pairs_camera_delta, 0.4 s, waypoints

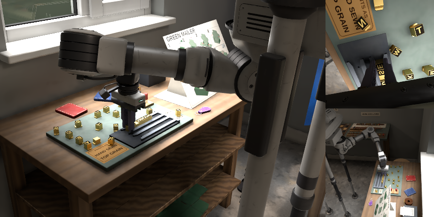R -114 54 1188, -3 90 44, -76 -31 57, 17. Base. Camera 618, 3 -90 -44

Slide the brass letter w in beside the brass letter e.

position x=+0 y=-4 z=-2 rotation rx=+0.0 ry=+0.5 rz=+0.1 grip=+15 | base forward=+0 left=+0 turn_left=+0.0
